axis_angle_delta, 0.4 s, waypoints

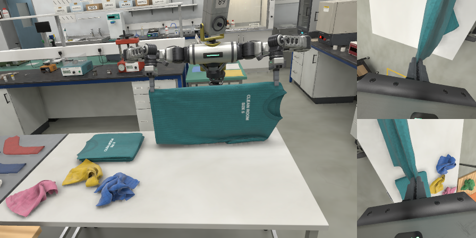R 426 -328 1142, 34 0 -94, 94 1 34, 3. L 422 306 1141, 33 0 -94, -94 -1 -33, 4. Base. Camera 1711 -22 1571, -90 -13 -42, -10 99 -8

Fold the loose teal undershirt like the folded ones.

right position: 3.4 0.0 -3.2; rotation: -0.07 1.00 0.01 1.8; gripper: 0.1
left position: 3.5 0.0 -3.2; rotation: -0.02 1.00 -0.05 1.6; gripper: 0.0
